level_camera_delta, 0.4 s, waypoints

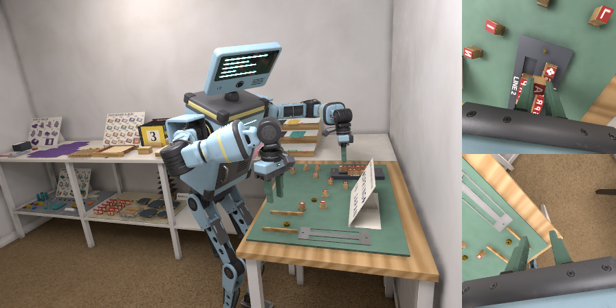R 88 419 900, 0 100 0, -75 1 -67, 36. L 498 535 1496, -2 99 -10, 26 11 96, 19. Base. Camera 633, -3 29 96, 99 11 0

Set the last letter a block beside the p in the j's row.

R500500500 L492508472496503500481 B500500500
